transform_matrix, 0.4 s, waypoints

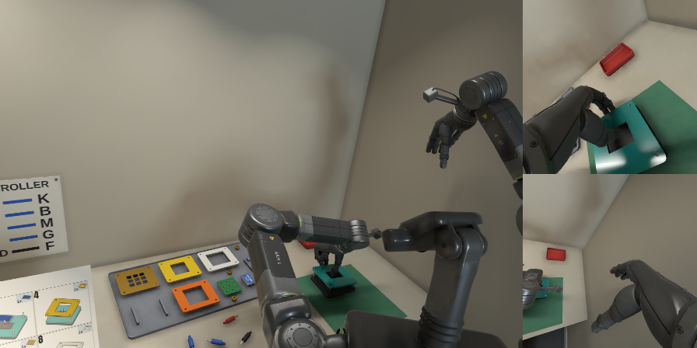R 545 -86 1293, 0 0 -100, 100 -1 0, 96, tips 15 -12 123, 21 106 124, 4 106 125, -13 107 122, -28 104 102. L 602 124 846, 0 -1 -100, -84 -54 0, 31, tips 15 -23 124, 23 -69 125, 6 -69 125, -10 -43 56, -22 -42 51. Base. Camera -459 280 1599, 92 8 -39, 14 -99 10
right matrix: 0.006 1.000 0.003 0.545 1.000 -0.006 0.000 -0.086 0.000 0.003 -1.000 1.293; gripper: 0.096; thumb: 0.015 -0.012 0.123; index: 0.021 0.106 0.124; middle: 0.004 0.106 0.125; ring: -0.013 0.107 0.122; little: -0.028 0.104 0.102
left matrix: 0.543 -0.840 0.003 0.602 -0.840 -0.543 -0.006 0.124 0.007 0.001 -1.000 0.846; gripper: 0.031; thumb: 0.015 -0.023 0.124; index: 0.023 -0.069 0.125; middle: 0.006 -0.069 0.125; ring: -0.010 -0.043 0.056; little: -0.022 -0.042 0.051
base: 0.000 0.000 0.000

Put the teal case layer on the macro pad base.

right matrix: 0.006 1.000 0.002 0.545 1.000 -0.006 0.000 -0.086 0.000 0.002 -1.000 1.293
left matrix: 0.544 -0.839 0.032 0.602 -0.839 -0.543 0.018 0.124 0.002 -0.037 -0.999 0.826; gripper: 0.016; thumb: 0.016 -0.035 0.122; index: 0.023 -0.063 0.124; middle: 0.006 -0.063 0.123; ring: -0.011 -0.043 0.056; little: -0.021 -0.041 0.052
